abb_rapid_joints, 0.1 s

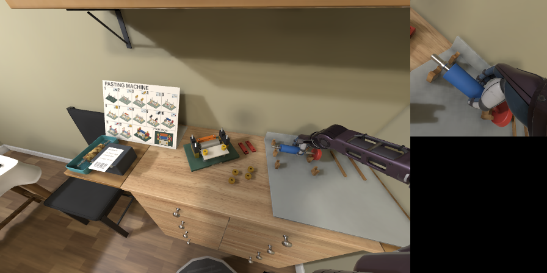R joints 95 84 -112 89 65 -42 43, 478 -500 51, 0 0 -100, 92 -39 0, 30, tips 13 18 104, 20 60 105, 5 60 104, -8 34 50, -18 33 45. Torso joints 700. Base. Camera 132 -17 527, 72 -12 -68, -16 -99 0
MoveAbsJ [95.4,83.6,-112.3,89.2,65.4,-42.2,42.7], vmax, fine, tool0;
g_MoveTo 29.6;
Set_thumb [13.1,17.6,104.1];
Set_index [20.1,59.8,104.7];
Set_middle [5.5,59.8,104.3];
Set_ring [-8.4,34.0,49.9];
Set_little [-17.9,33.5,45.1];
Set_torso [700.0];
Set_base [0.0,0.0,0.0];

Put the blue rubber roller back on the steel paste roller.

MoveAbsJ [95.7,83.6,-112.1,89.2,65.8,-42.6,42.2], vmax, fine, tool0;
g_MoveTo 14.9;
Set_thumb [15.2,45.7,94.9];
Set_index [18.6,45.4,100.8];
Set_middle [4.9,46.6,99.9];
Set_ring [-8.4,35.1,48.2];
Set_little [-17.9,34.5,43.3];
